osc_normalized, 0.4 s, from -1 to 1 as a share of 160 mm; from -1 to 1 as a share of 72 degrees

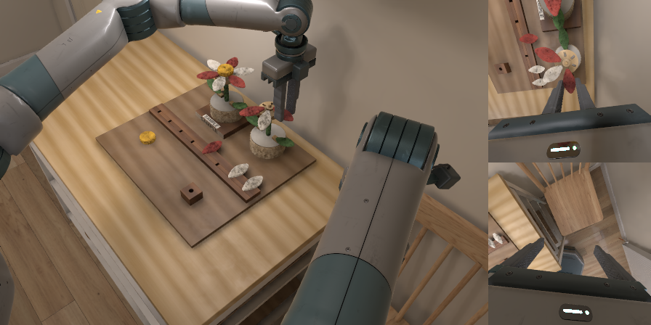R 681 30 277, 0 0 -100, 0 -100 0, 128. L 660 514 173, 0 0 -100, 79 61 0, 30. Base. Camera 495 -268 862, 6 67 -74, 100 -8 0

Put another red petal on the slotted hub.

[0.000, 0.000, 0.000, 0.000, 0.000, 0.000, -1.00, -0.002, -0.005, -0.048, 0.000, 0.000, 0.000, 0.69, 0.000, 0.000, 0.000]
